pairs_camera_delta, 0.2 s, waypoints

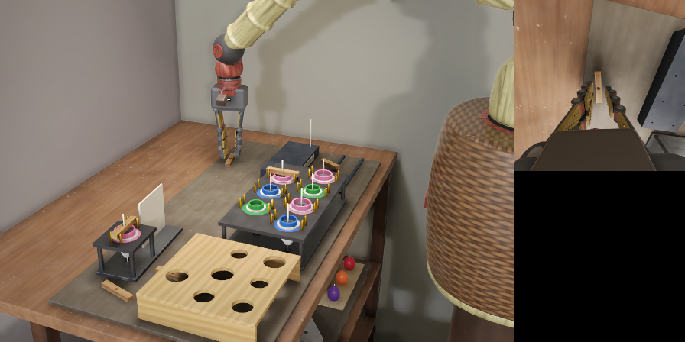R -72 -59 1680, 0 91 40, 99 7 -16, 24. Base. Camera 687, 0 -91 -41

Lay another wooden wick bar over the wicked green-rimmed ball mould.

position x=+0 y=+12 z=+6 rotation rx=+0.1 ry=+0.0 rz=+0.1 | base forward=+0 left=+0 turn_left=+0.0
